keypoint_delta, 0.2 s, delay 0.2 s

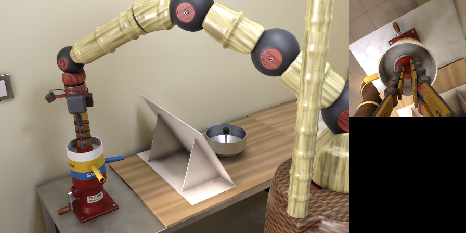R -316 619 1136, 1 100 0, -15 1 99, 12. Camera 1656, -1 43 90, 100 3 0

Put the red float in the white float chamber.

R500500500502499489498499511
